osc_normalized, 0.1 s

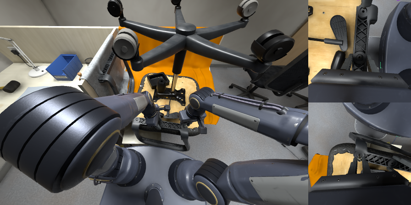R 287 -123 139, 0 0 -100, -33 94 0, 14. L 290 18 94, 0 -36 -93, -100 2 0, 42. Base. Head 9 54. Camera 43 10 649, 57 9 -81, 15 -99 0

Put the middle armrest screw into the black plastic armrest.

[0.003, -0.002, -0.015, 0.000, 0.000, 0.000, 1.00, 0.000, 0.000, 0.000, 0.000, 0.000, 0.000, 0.42, 0.000, 0.000, 0.000, 0.000, 0.000]
